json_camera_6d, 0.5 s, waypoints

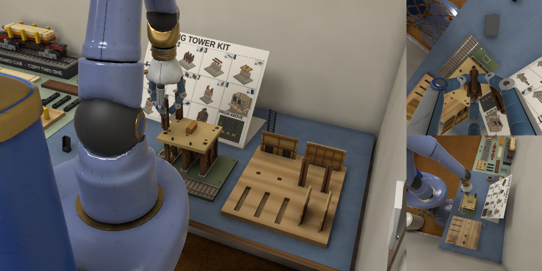R -98 -67 1089, -3 83 56, 16 -55 82, 15, tips 0 -16 146, 14 7 146, -13 8 146. Base. Camera 733, 1 -83 -56
{"arm": {"position": [-0.098, -0.067, 1.089], "rotation": [-0.986, -0.117, 0.120, 0.164, -0.548, 0.820], "gripper": 0.015, "thumb": [0.000, -0.016, 0.146], "index": [0.014, 0.007, 0.146], "middle": [-0.013, 0.008, 0.146]}, "base": [0.000, 0.000, 0.000]}

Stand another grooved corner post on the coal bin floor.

{"arm": {"position": [-0.098, -0.059, 1.092], "rotation": [-0.986, -0.126, 0.114, 0.164, -0.544, 0.823], "gripper": 0.000, "thumb": [0.000, -0.010, 0.143], "index": [0.006, 0.004, 0.142], "middle": [-0.006, 0.004, 0.142]}, "base": [0.000, 0.000, 0.000]}
